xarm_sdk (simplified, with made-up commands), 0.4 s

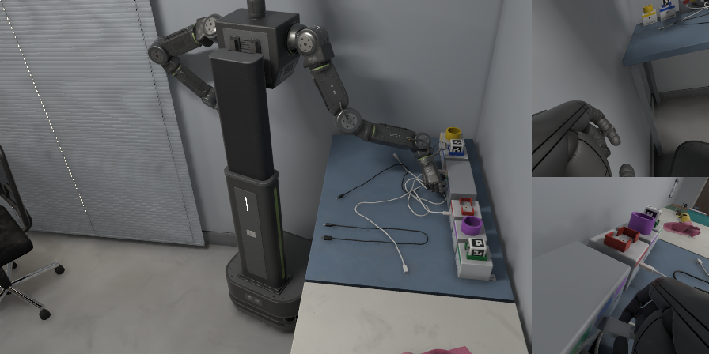R 124 -705 30, 17 -37 -91, -91 -42 0, 3, tips 10 29 89, 15 51 92, 5 38 53, -8 36 47, -19 35 42. L 130 224 75, -21 -27 -94, -79 62 0, 13, tips 14 -21 90, 15 -58 91, 6 -37 62, -8 -33 55, -18 -33 50. Base. Camera -1359 -989 1152, 66 48 -58, 54 -84 -9
right.set_servo_cartesian([123.9, -705.0, 30.3, 180.0, -24.0, -64.9])
right.set_gripper_position(29)
right.move_thumb(10.5, 29.2, 89.2)
right.move_index(14.9, 51.0, 91.7)
right.move_middle(5.3, 38.1, 52.9)
right.move_ring(-8.4, 35.8, 46.8)
right.move_little(-18.5, 35.0, 42.4)
left.set_servo_cartesian([130.3, 223.6, 74.8, -179.7, -20.1, -128.2])
left.set_gripper_position(140)
left.move_thumb(14.3, -21.4, 90.5)
left.move_index(14.5, -57.6, 91.3)
left.move_middle(5.6, -37.0, 61.8)
left.move_ring(-8.3, -33.4, 55.2)
left.move_little(-18.0, -33.2, 49.9)
base.move(0.0, 0.0, 0.0)

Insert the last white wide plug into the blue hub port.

right.set_servo_cartesian([121.8, -701.3, 29.4, 180.1, -23.6, -64.9])
right.set_gripper_position(47)
right.move_thumb(10.4, 27.3, 89.3)
right.move_index(15.0, 51.8, 91.8)
right.move_middle(5.3, 38.1, 52.2)
right.move_ring(-8.7, 36.1, 46.5)
right.move_little(-18.3, 35.0, 42.4)
left.set_servo_cartesian([131.6, 221.4, 75.2, -179.8, -20.0, -128.2])
left.set_gripper_position(141)
left.move_thumb(14.3, -21.7, 90.5)
left.move_index(14.6, -57.1, 91.3)
left.move_middle(5.6, -37.1, 61.4)
left.move_ring(-8.3, -33.3, 55.2)
left.move_little(-17.5, -33.2, 49.3)
base.move(0.2, -0.3, 0.0)
